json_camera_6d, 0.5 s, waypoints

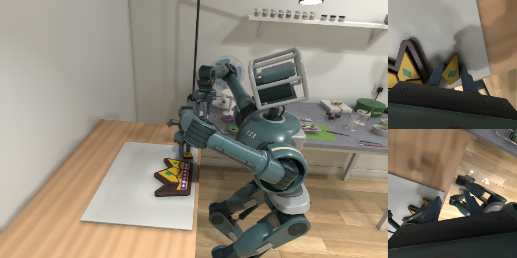R 47 -80 1219, -5 87 48, 86 -21 47, 54. L -43 112 1158, -6 87 49, 63 -35 69, 40. Base. Camera 695, 6 -87 -49
{"right": {"position": [0.047, -0.080, 1.219], "rotation": [-0.513, -0.441, 0.736, 0.856, -0.209, 0.472], "gripper": 0.054}, "left": {"position": [-0.043, 0.112, 1.158], "rotation": [-0.774, -0.350, 0.528, 0.630, -0.348, 0.694], "gripper": 0.040}, "base": [0.000, 0.000, 0.000]}

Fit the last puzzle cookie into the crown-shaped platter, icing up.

{"right": {"position": [0.047, -0.080, 1.219], "rotation": [-0.512, -0.444, 0.735, 0.857, -0.208, 0.472], "gripper": 0.054}, "left": {"position": [-0.052, 0.104, 1.106], "rotation": [-0.888, -0.264, 0.377, 0.457, -0.410, 0.789], "gripper": 0.036}, "base": [-0.001, 0.000, 0.000]}
